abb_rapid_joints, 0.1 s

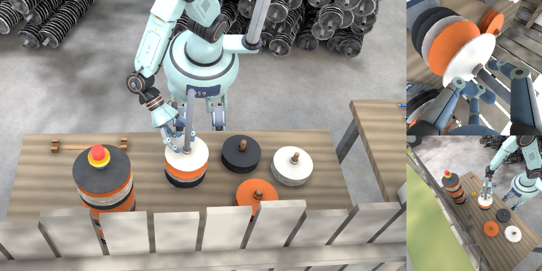R joints 39 21 126 -97 -58 32, 422 -114 195, 59 53 -61, 47 39 79, 53, tips 0 28 102, 32 19 147, -33 18 147. Torso joints 193. Base. Camera 1224 -177 1335, -59 10 -80, 7 99 7
MoveAbsJ [39.1,21.0,125.7,-96.6,-58.4,31.8], vmax, fine, tool0;
g_MoveTo 52.6;
Set_thumb [0.0,28.2,102.5];
Set_index [32.4,18.7,146.8];
Set_middle [-32.5,18.3,147.2];
Set_torso [193.0];
Set_base [0.0,0.0,0.0];

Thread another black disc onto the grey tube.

MoveAbsJ [42.8,19.0,127.7,-101.0,-61.1,31.1], vmax, fine, tool0;
g_MoveTo 53.1;
Set_thumb [0.0,28.5,101.7];
Set_index [32.4,18.9,146.7];
Set_middle [-32.3,18.1,147.7];
Set_base [0.0,-0.1,0.0];
